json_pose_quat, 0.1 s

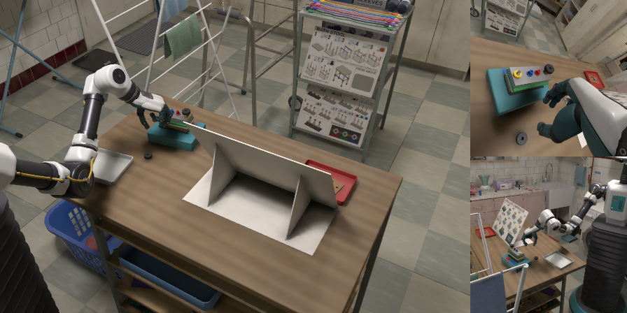R 537 -417 124, 0 0 -100, 43 -90 0, 36, tips 15 22 124, 24 72 125, 6 72 125, -10 40 66, -21 39 59. Base. Camera -612 -786 993, 76 7 -65, 9 -100 -1
{"arm": {"position": [0.537, -0.417, 0.124], "rotation": [0.001, 0.976, 0.218, 0.000], "gripper": 0.036, "thumb": [0.015, 0.022, 0.124], "index": [0.024, 0.072, 0.125], "middle": [0.006, 0.072, 0.125], "ring": [-0.010, 0.040, 0.066], "little": [-0.021, 0.039, 0.059]}, "base": [0.000, 0.000, 0.000]}

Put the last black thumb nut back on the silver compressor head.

{"arm": {"position": [0.515, -0.395, 0.076], "rotation": [0.001, 0.965, 0.263, 0.000], "middle": [0.006, 0.073, 0.125]}}
